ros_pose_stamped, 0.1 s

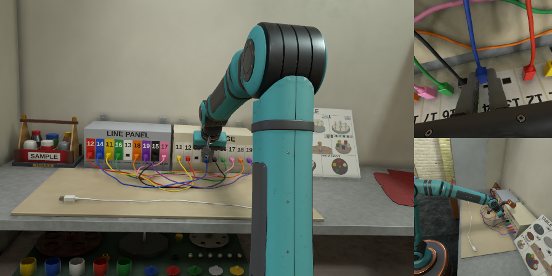R 845 -82 65, 57 -10 -82, 17 99 0, 14. Camera -344 260 381, 94 -27 -19, -26 -96 6
pose: {position: {x: 0.8453, y: -0.0825, z: 0.0649}, orientation: {x: 0.079, y: 0.950, z: -0.027, w: 0.302}}
gripper: {position: 0.0139}

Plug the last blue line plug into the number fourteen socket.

pose: {position: {x: 0.8497, y: -0.0832, z: 0.0645}, orientation: {x: 0.080, y: 0.949, z: -0.023, w: 0.304}}
gripper: {position: 0.0000}
